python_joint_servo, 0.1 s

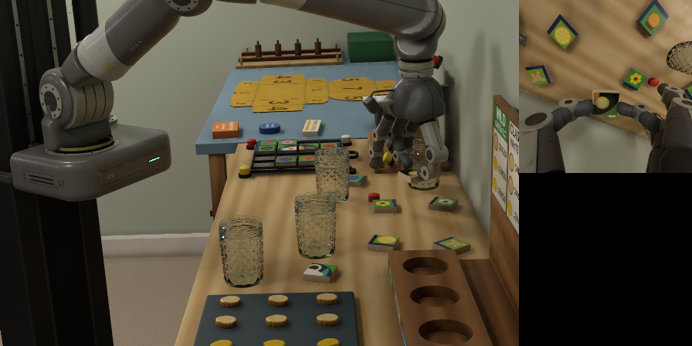R joints 5 50 41 68 -55 87 -138, 697 210 92, -2 2 -100, -84 54 3, 35, tips 0 -31 158, 30 96 175, 0 28 160, -30 95 177. Torso joints 687. Base. Camera 1367 -1140 563, -58 76 -30, 81 59 -6
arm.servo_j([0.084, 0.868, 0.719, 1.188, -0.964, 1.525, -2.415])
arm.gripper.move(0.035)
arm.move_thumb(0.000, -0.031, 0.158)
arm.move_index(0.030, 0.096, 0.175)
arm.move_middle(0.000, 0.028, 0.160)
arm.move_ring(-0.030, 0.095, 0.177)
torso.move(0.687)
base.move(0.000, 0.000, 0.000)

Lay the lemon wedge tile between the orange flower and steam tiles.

arm.servo_j([0.074, 0.771, 0.739, 1.336, -0.906, 1.469, -2.198])
arm.gripper.move(0.021)
arm.move_thumb(0.000, -0.019, 0.153)
arm.move_index(0.030, 0.094, 0.176)
arm.move_middle(0.000, 0.011, 0.152)
